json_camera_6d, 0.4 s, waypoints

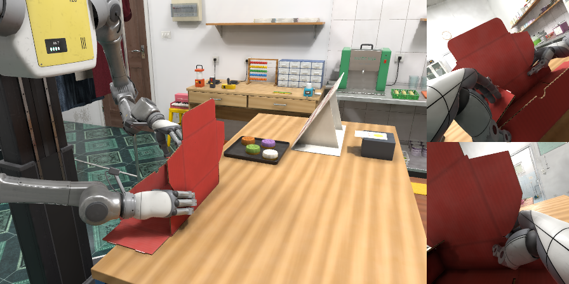R -80 158 900, 51 16 84, 86 -10 -50, 0, tips 21 60 128, 24 73 135, 7 69 135, -12 66 131. L -125 50 1087, 32 95 -8, -64 27 71, 62, tips 12 -12 134, 24 -90 135, 7 -89 135, -11 -86 132. Base. Camera 1366, -1 -94 -35
{"right": {"position": [-0.080, 0.158, 0.900], "rotation": [-0.001, -0.982, 0.190, 0.858, -0.099, -0.505], "gripper": 0.000, "thumb": [0.021, 0.060, 0.128], "index": [0.024, 0.073, 0.135], "middle": [0.007, 0.069, 0.135], "ring": [-0.012, 0.066, 0.131]}, "left": {"position": [-0.125, 0.050, 1.087], "rotation": [-0.696, 0.176, -0.696, -0.644, 0.274, 0.714], "gripper": 0.062, "thumb": [0.012, -0.012, 0.134], "index": [0.024, -0.090, 0.135], "middle": [0.007, -0.089, 0.135], "ring": [-0.011, -0.086, 0.132]}, "base": [0.000, 0.000, 0.000]}

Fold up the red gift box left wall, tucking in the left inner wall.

{"right": {"position": [-0.082, 0.166, 0.905], "rotation": [0.018, -0.982, 0.186, 0.863, -0.078, -0.499], "gripper": 0.000, "thumb": [0.022, 0.075, 0.119], "index": [0.022, 0.053, 0.129], "middle": [0.006, 0.059, 0.131], "ring": [-0.011, 0.062, 0.130]}, "left": {"position": [-0.124, 0.053, 1.087], "rotation": [-0.710, 0.172, -0.683, -0.638, 0.253, 0.727], "gripper": 0.062, "thumb": [0.012, -0.012, 0.133], "index": [0.025, -0.089, 0.135], "middle": [0.007, -0.090, 0.135], "ring": [-0.011, -0.086, 0.132]}, "base": [0.000, 0.000, 0.000]}
